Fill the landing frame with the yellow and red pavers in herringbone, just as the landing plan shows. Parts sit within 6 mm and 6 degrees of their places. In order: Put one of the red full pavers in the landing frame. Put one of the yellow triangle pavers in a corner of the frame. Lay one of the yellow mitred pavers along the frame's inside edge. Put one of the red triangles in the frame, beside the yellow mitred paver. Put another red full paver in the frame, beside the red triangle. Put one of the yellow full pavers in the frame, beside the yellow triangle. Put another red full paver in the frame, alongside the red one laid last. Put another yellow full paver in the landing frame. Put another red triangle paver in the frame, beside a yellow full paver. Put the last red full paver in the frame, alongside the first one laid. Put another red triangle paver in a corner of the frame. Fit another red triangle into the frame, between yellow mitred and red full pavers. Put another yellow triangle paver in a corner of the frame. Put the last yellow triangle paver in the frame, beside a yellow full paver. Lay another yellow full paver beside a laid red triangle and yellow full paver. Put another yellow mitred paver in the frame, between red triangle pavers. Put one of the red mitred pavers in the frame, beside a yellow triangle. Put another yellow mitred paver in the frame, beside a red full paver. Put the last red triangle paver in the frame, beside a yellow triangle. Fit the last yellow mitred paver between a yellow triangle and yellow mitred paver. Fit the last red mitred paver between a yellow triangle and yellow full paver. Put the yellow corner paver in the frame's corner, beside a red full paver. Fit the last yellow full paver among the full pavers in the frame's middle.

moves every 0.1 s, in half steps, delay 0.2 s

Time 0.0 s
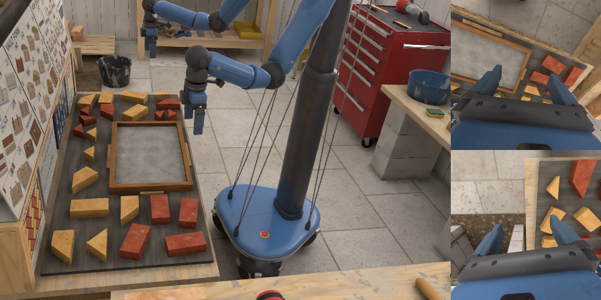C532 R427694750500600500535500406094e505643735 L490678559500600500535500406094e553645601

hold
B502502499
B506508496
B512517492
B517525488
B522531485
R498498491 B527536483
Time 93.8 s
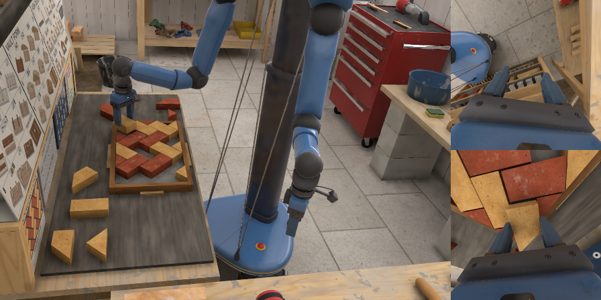C532 R418722630500600500444500417056e487682667 L573725498500600500463500407066e586679576

R503500500
R503504500
R503512500
R501518502
R500522500
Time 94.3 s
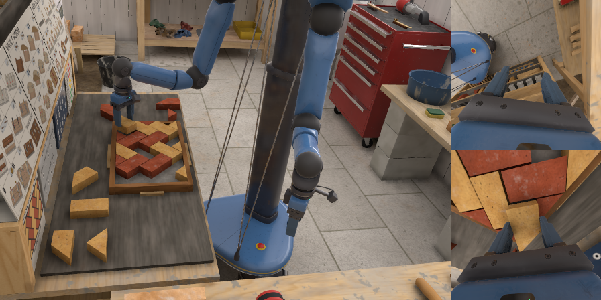C532 R419722630500600500444500417056e487682667 L573725498500600500463500407066e586679576

R500522500
R502518499
R503512500
hold
R500500500
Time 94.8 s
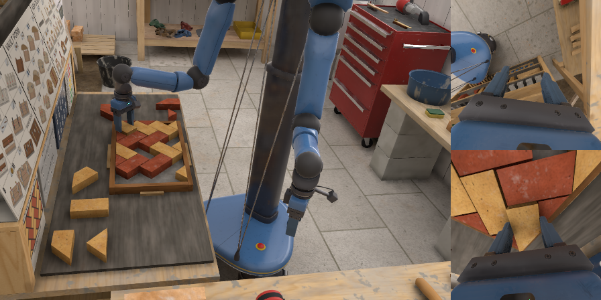C532 R419729630500600500444500417056e488683668 L573725498500600500463500407066e586679576

R500498500
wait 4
R501496502
hold
hold
hold
R501500502498500501510
hold
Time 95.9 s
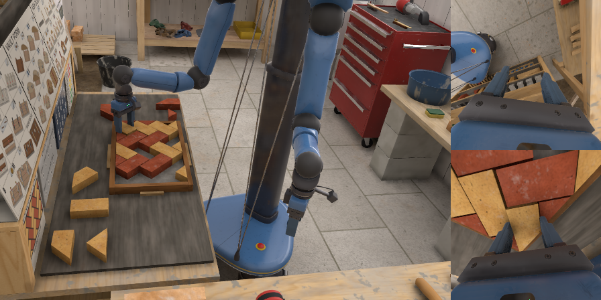C532 R419729630500600500444500417056e488683668 L573725498500600500463500407066e586679576

hold
hold
hold
hold
R500492500
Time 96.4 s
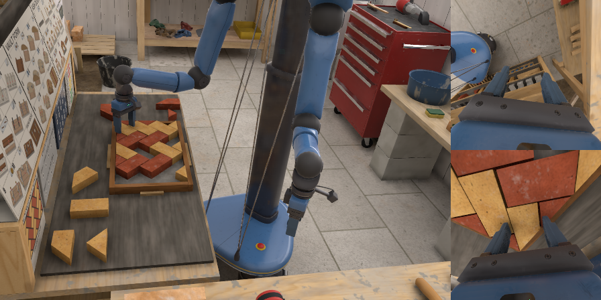C532 R419729630500600499444499417066e489683668 L573725498500600500463500407066e586679576

R500480500
R495476509500504500500
R484486528500512500500
R470496552502524499500
R455500575502534499500
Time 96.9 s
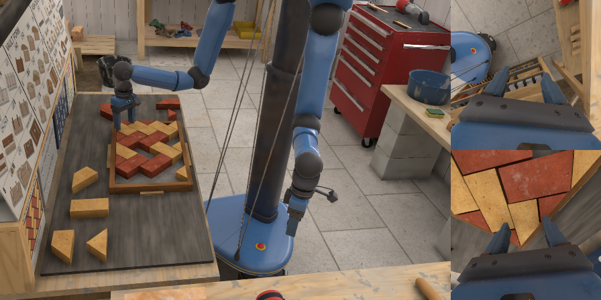C532 R418726632500600499442499418066e488683668 L573725498500600500463500407066e586679576

R446500589500540500500
R443500595500544500500
R442500598500546500500
R441498599501546502500
R444500593503544500500
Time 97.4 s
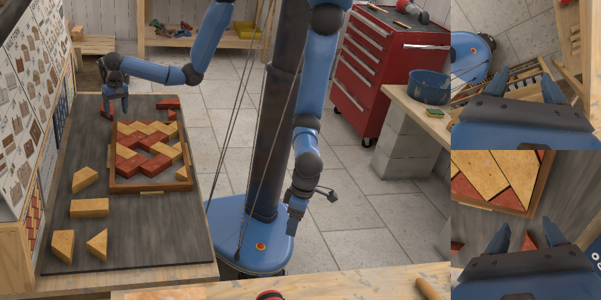C532 R404726654500600499417500445066e482681672 L573725498500600500463500407066e586679576

R451506583503538500500
R460510565501530502500
R472514545501522502500
R487512526500512500500
R495504509
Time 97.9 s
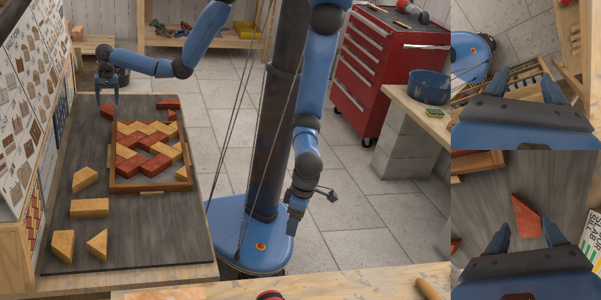C532 R391728677500600500403500478066e471678678 L573725499500600500463500407066e586679576

hold
hold
hold
hold
hold
R499500498
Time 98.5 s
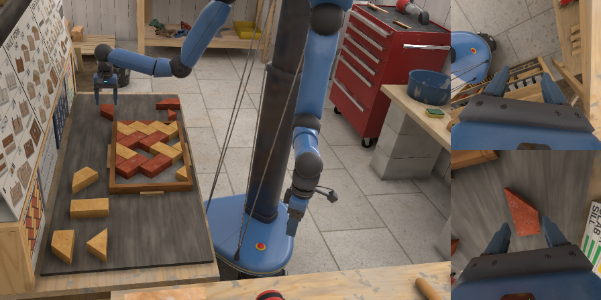C532 R389729679500600500402500481066e469677679 L573725498500600500463500407066e586679576

hold
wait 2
R501516502
R501530502
R500528500
R500520500501500502472
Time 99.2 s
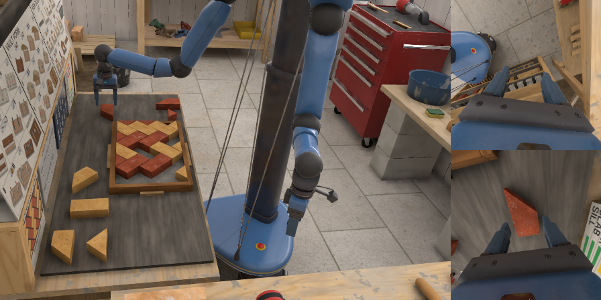C532 R389730679500600500402500481066e469677679 L573725498500600500463500407066e586679576

hold
R502502499
hold
R500500500
hold
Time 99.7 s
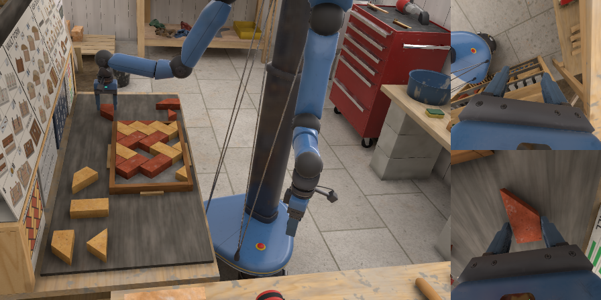C532 R389735679500600500402500481056e470677679 L573725498500600500463500407066e586679576

R500496500
R500478500
R500456500
R505446493500496500500
R512444486500490500500
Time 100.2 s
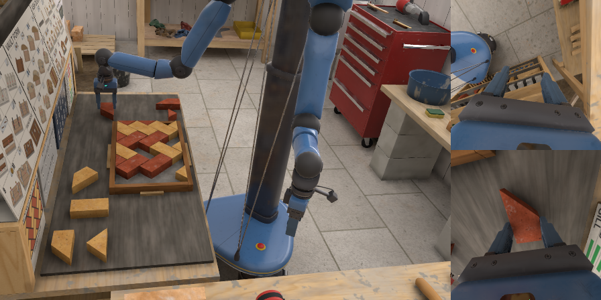C532 R389732679500600500402500481056e470677679 L573725498500600500463500407066e586679576

R527452470499480498500
R542464451499468498500
R559482430500454500500
R574494413500442500500
R585498401500434500500
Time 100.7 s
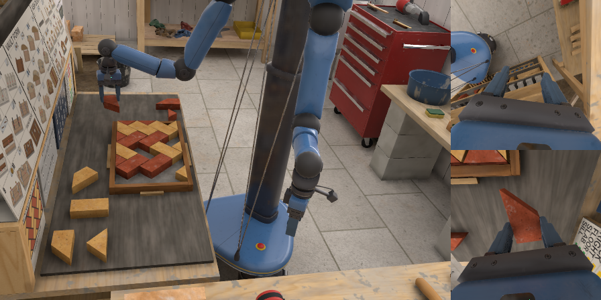C532 R397720670500600500408500461056e473679677 L573725499500600500463500407066e586679576

R590498395500430500500
R590498395499430498500
R590500395499430498500
R590500395499430498500
R590500395499430498500
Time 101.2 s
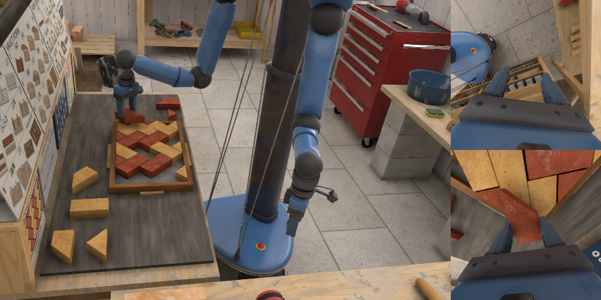C532 R421720642499600500450500413056e490684672 L573725498500600500463500407066e586679576

R589498393499428498500
R589498393499428498500
R589498393499430498500
R589498393499430498500
R589498393500430500500
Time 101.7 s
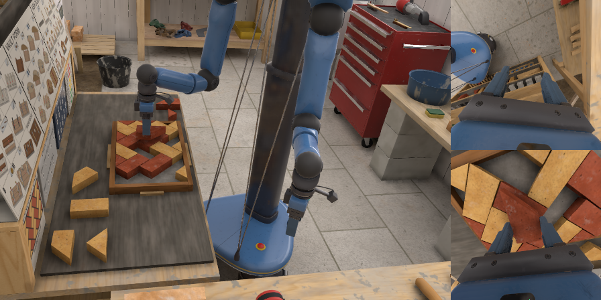C532 R446720612500600500517500401056e498685669 L573725498500600500463500407066e586679576

R587498394500430500500
R582498404499436498500
R569500417499446498500
R549504440499460498500
R531506459499474498500
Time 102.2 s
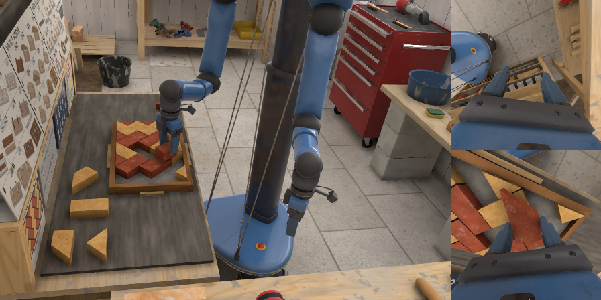C532 R469720585500600501573501431056e499683657 L573725498500600500463500407066e586679576

R515504480499488498500
R503500495
hold
hold
R500502500500500503500
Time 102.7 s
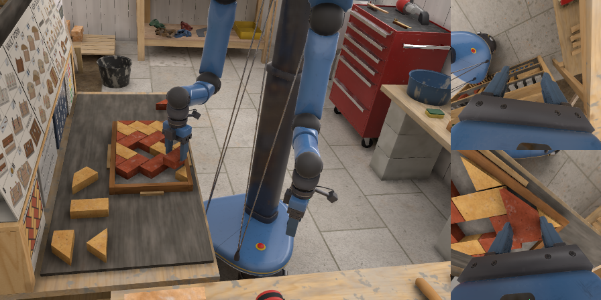C532 R475722577500600500583500444056e499681651 L573725498500600500463500407066e586679576

R500508500
R500514500
R500518500
R500520500
R501520502
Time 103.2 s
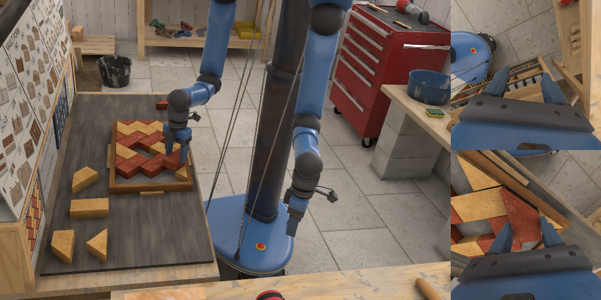C532 R475724577499600500583501444056e500681652 L573725498500600500463500407066e586679576

R500518503
R501514504500500500510
hold
R501500502
hold
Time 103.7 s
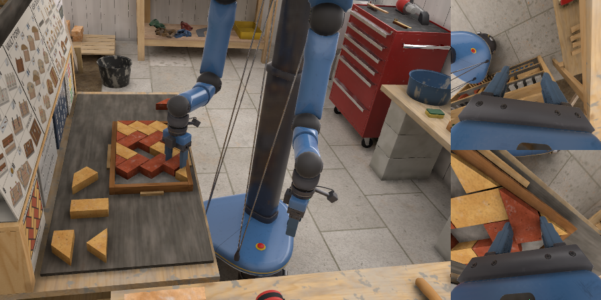C532 R475730578499600500583501444056e500682653 L573725498500600500463500407066e586679576

hold
hold
R500498500
R500486500
R498474501500498500485
R487476500500484500500
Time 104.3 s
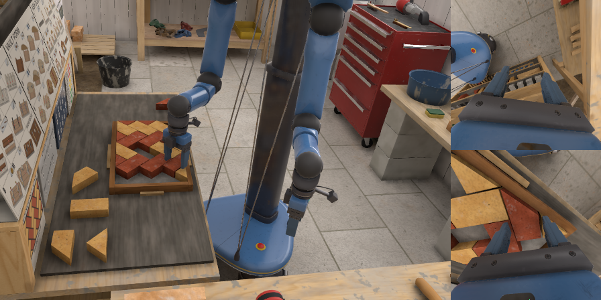C532 R475729578499600500583501444066e500682653 L573725498500600500463500407066e586679576

R476486499500468500500
R461492496500448500500
R448498496500432500500
R442500495500424500500
R439498495500420500500
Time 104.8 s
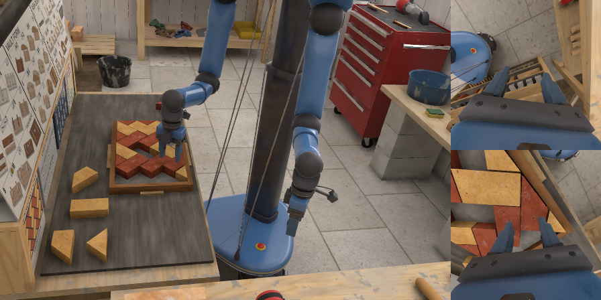C532 R470725577499600499594500466051e498681651 L573725498500600500463500407066e586679576

R441500496500418500500
R439500495500418500500
R438498496501418502500
R438498496501418502500
R439500495500418500500
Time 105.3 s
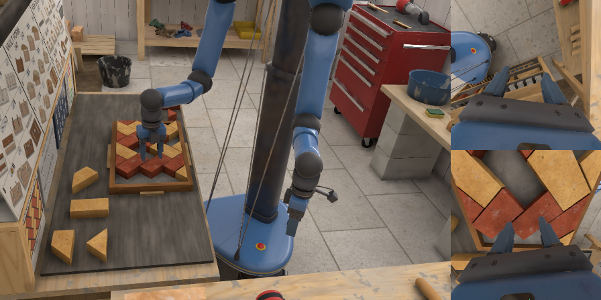C532 R452725576501600500588500548051e491678646 L573725498500600500463500407066e586679576

R441498496498420501500
R446498497498428501500
R453500496500438500500
R466498496500454500500
R479498499498470501500
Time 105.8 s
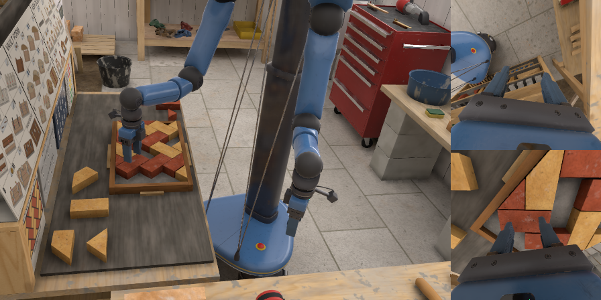C532 R435725574501600500532500595051e482673640 L573725498500600500463500407066e586679576

R490500500500484503500
hold
R500498500500500500500
hold
hold
B500502496
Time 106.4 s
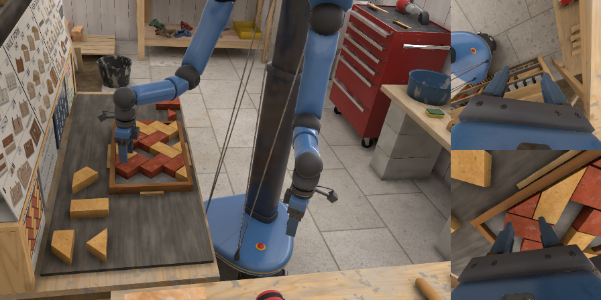C532 R431725574500600500512500599051e479671638 L573725498500600500463500407066e586679576

B500505489
B501509481
B501513474
B501517467
B501521460
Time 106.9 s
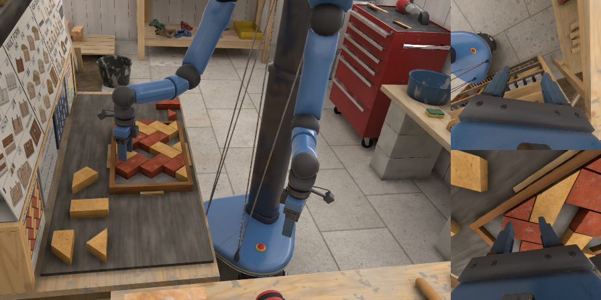C532 R430725577500600500516500599051e479671640 L569725497500600500460500408066e585679574

B502524453
B502526446
B503529440
R500500500 B503531436
B503533432
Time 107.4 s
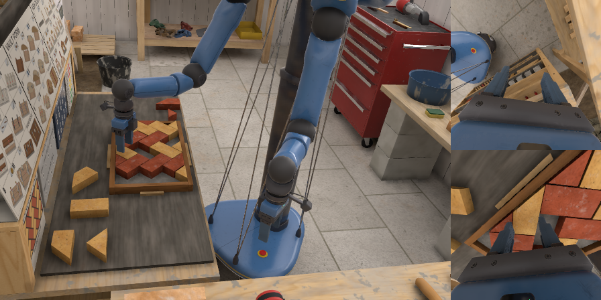C532 R426725592500600500532500595051e486671645 L551725489500600500445500416066e579679563

B504535427
B504538424
B504538423
B504539420
B505539419
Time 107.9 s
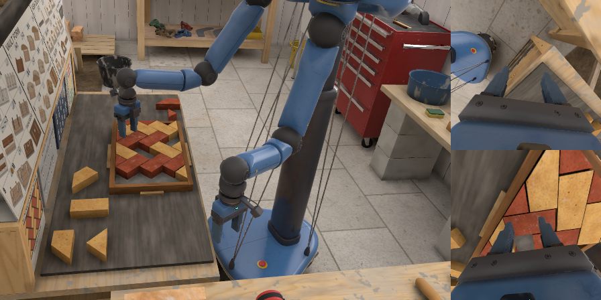C532 R426725616500600500556500583051e497671652 L518725484500600500425500434066e564679548

B504540419
B504539420
B504538422
B504537424
B504536427
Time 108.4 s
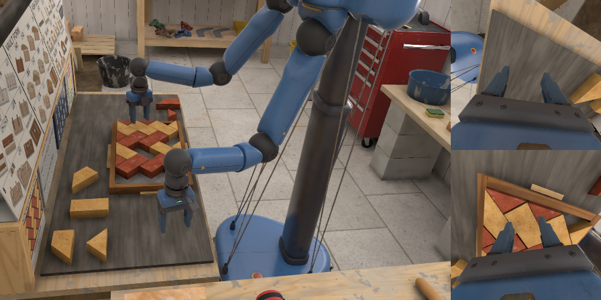C532 R433725644500600500579500561051e512671656 L480725490500600500408500461066e544679536

B504534431
B503532435
B502530439
B502527445
B502524451
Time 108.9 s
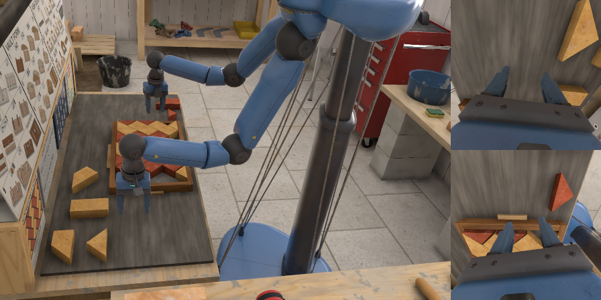C532 R446725665500600500593500537051e526671655 L448725504500600500401500488066e523679531

B502521458
B501517464
B501514471
B501510479
B500506487
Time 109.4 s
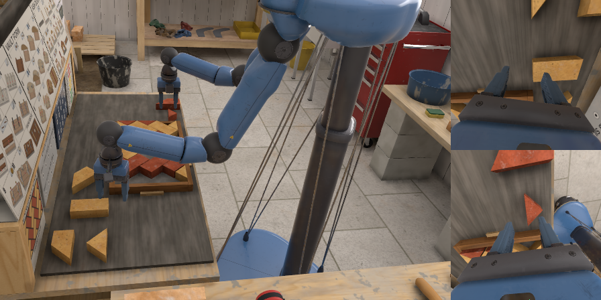C532 R458725677500600500598500519051e534671652 L431725518500600500400500506066e509679531

hold
hold
hold
hold
hold
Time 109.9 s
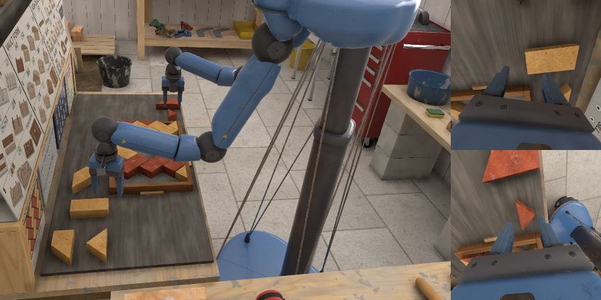C532 R461725679500600500599500515051e536671651 L427725522500600500401500510066e506679531

L488502476500496500500
L474502449500490500500
L460502422500486500500
L450502399500482500500
L443502387500478500500
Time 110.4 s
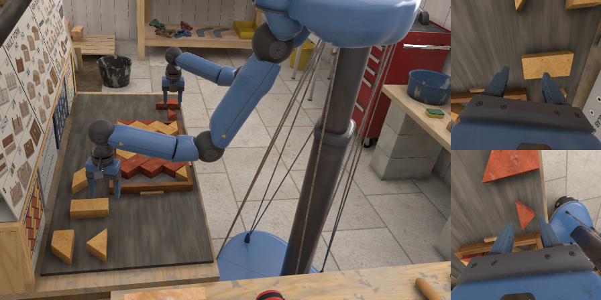C532 R461725680500600500599500515051e536671651 L425725517500600500400500507066e503677529

L440502384498478501500
L446504395498480501500
L455506408498482501500
L466510432498488501500
L478512456498492501500
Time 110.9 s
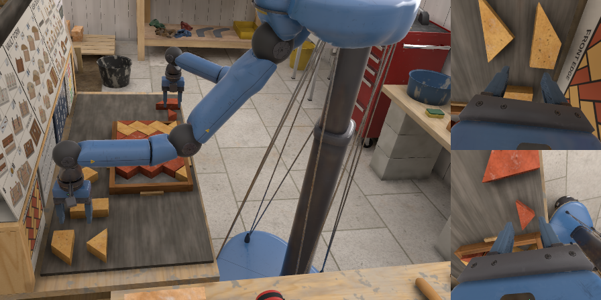C532 R461725679500600500599500515051e536671651 L410727487501600500401501488066e484664515

L489506480
L496500495
hold
L500498500
hold
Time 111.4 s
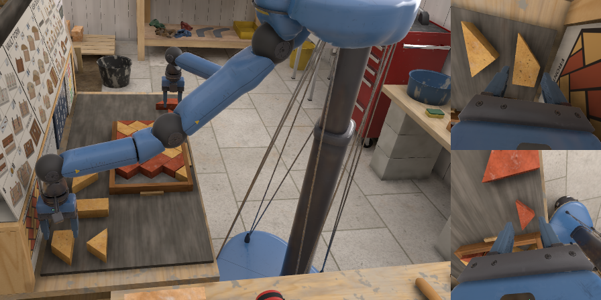C532 R461725679500600500599500515051e536671651 L405729476501600500402501481066e476653507

hold
L500516500
L500532500501500502500
L498528501
L500518500500500500472
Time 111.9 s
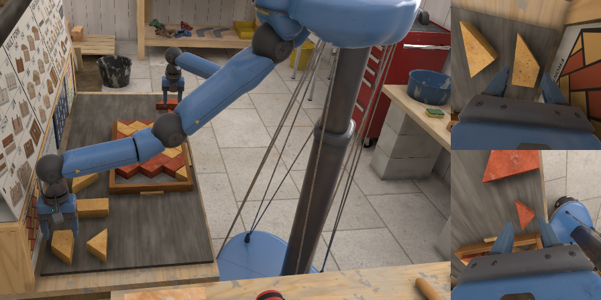C532 R461725679500600500599500515051e536671651 L405730476500600500402500481066e476653507

L500508500
hold
hold
L501500502
hold
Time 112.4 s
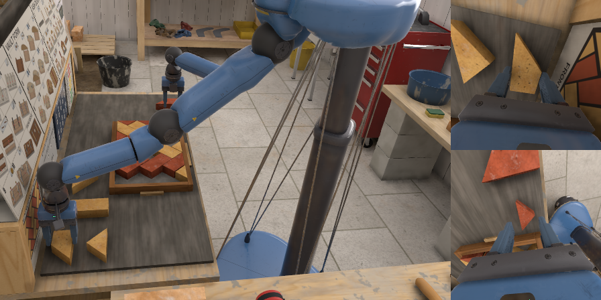C532 R461725679500600500599500515051e536671651 L404735476500600500402500481056e474650506

L500496500
L500478500
L500458500
L505446506500498500500
L510444515500496500500
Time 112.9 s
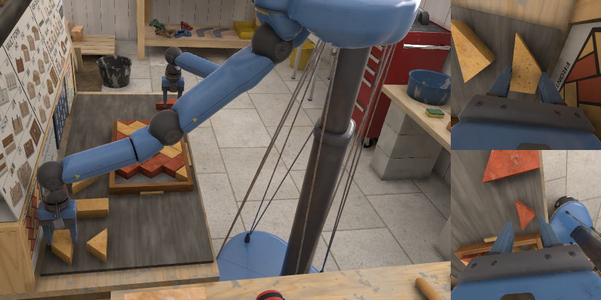C532 R461725679500600500599500515051e536671651 L404734476500600500402500481056e475651507

L518452532500492500500
L528464551500486500500
L540482576500480500500
L549494594502474499500
L557498603502472499500
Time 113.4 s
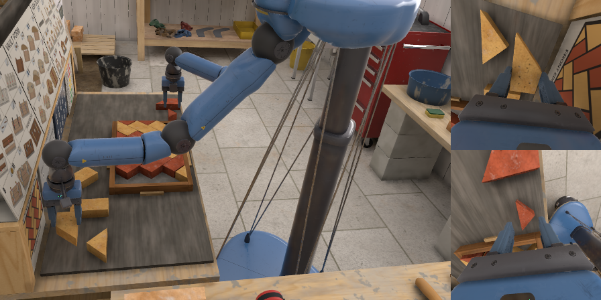C532 R461725679500600500599500515051e536671651 L407721482500600500403500476056e483662513

L561498608500470500500
L560500610500468500500
L560500610502468499500
L560500610502470499500
L560500610502470499500
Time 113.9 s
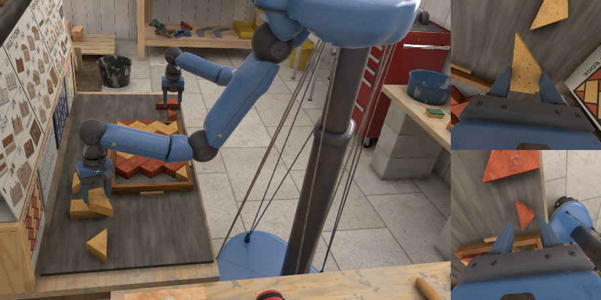C532 R461725680500600500599500515051e536671651 L423720512499600499414499449056e501677527

L560500610502470499500
L559498609502470499500
L553498598502472499500
L545500585500476500500
L533506563500482500500
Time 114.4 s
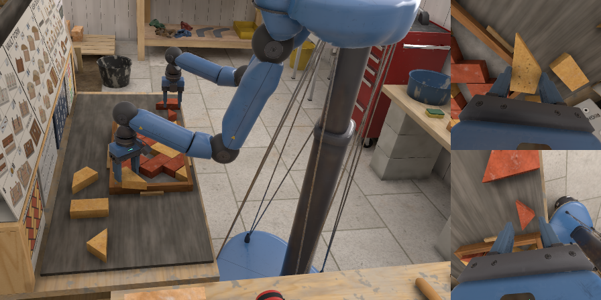C532 R461725679500600500599500515051e536671651 L440720542500600500433499426056e517683537

L521510539502488499500
L509506518
L502502506
hold
hold
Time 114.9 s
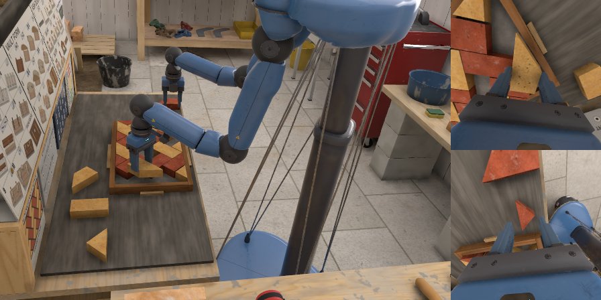C532 R461725680500600500599500515051e536671651 L448722557500600500444500417056e523684539

hold
hold
L501498502
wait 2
R501512502 L503500500
R503524503500502500500 L504506499
R504526505 L503512497
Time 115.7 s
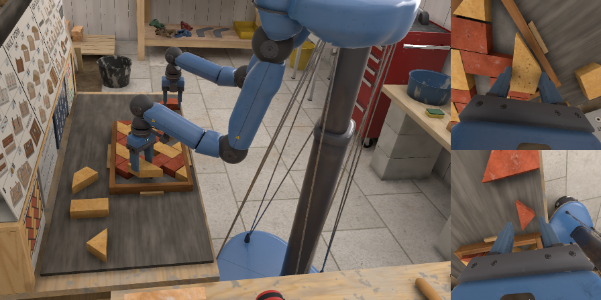C532 R461725679500600500599500515051e536671651 L448722558500600500444500417056e523684539

R505526503 L502518499
R504524502 L500520500
R503520500 L500520500
R500516500 L500518500
R500514500 L500514500
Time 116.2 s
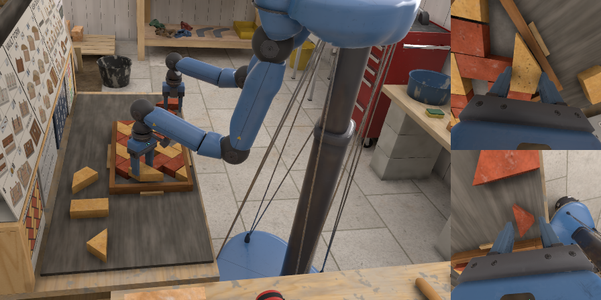C532 R462731680500600500599500514051e537671652 L448726557500600500444500417056e524684539

hold
hold
hold
R502500499
hold
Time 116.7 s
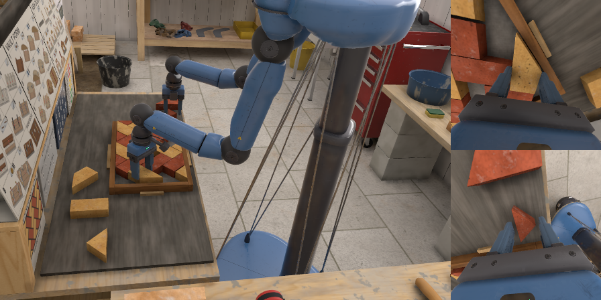C532 R462735680500600500599500514051e536671652 L448730557500600500444500417056e525684539

R503500500
hold
R503500500
hold
hold
R500498500500500500470 L500500500501500502510
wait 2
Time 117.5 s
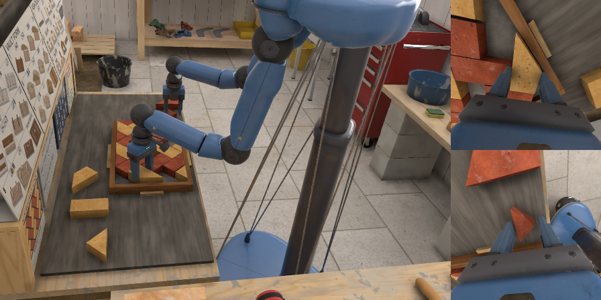C532 R462735680500600500599500514051e537671652 L448730557500600500444500417056e525684539

hold
hold
hold
R502496499 L502498499
R502478499 L502486499
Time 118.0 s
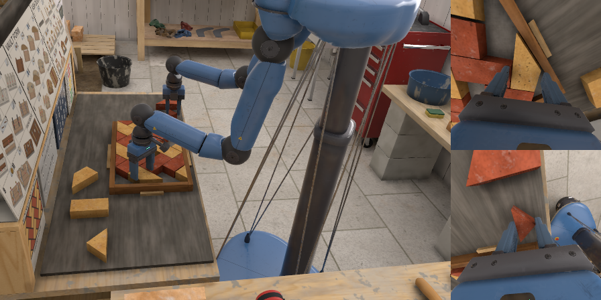C532 R462735680500600500599500514038e537671652 L448730557499600500444500417066e525684539

R500458500500502500500 L497476500500502500500
R500448497500506500500 L484480500500514500500
R499448493500510500500 L468492498499528498500
R497456484500524500500 L446498497497546500500
R494466474500540500500 L431500497498562501500
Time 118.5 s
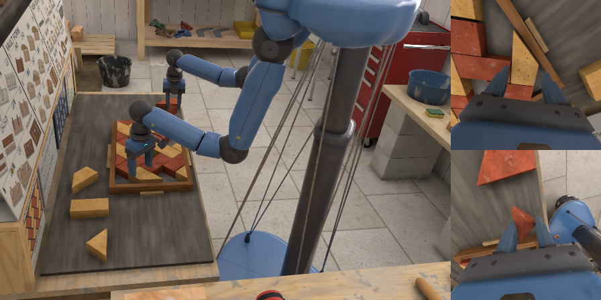C532 R463726680500600500599500511038e537671651 L446726557500600500438500422066e523684539

R494482461499556498500 L423498497500570500500
R495494453499570498500 L418498497498572501500
R496498447500578500500 L417498495498574501500
R495498445500584500500 L419498495498574501500
R493498444500586500500 L418498497500574503500
